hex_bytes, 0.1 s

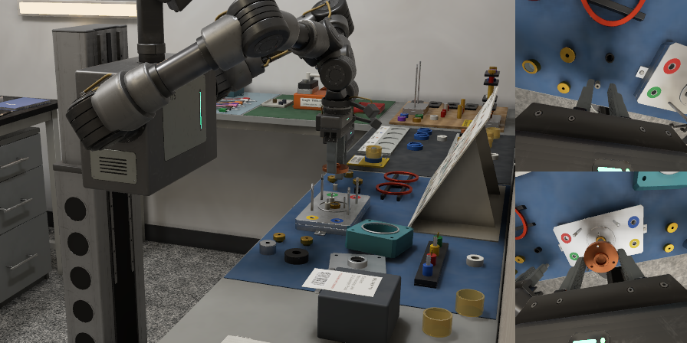R 176 439 1592, 0 100 0, -34 0 -94, 59. L 212 517 1790, 1 100 0, -30 0 -95, 26. Base. Camera 566, 0 28 96, 100 0 0

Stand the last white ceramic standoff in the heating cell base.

8008008008008008008457D27F97FB80C80481DC3C800800800
